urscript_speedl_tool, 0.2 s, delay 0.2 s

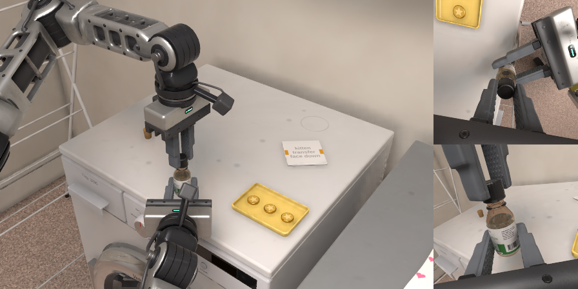R -65 588 683, 1 9 100, 100 0 -1, 30. L -65 519 680, 0 100 1, -64 1 -77, 22. Camera 667, 0 59 81, 100 0 0

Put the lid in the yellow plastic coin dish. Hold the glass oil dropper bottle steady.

speedl(in_tool([0.000, 0.000, 0.000, 0.00, 0.00, 0.00]), a=5) # right
rq_move(207) # right
speedl(in_tool([0.002, 0.000, -0.001, -0.02, 0.02, -2.01]), a=5) # left
rq_move(226) # left
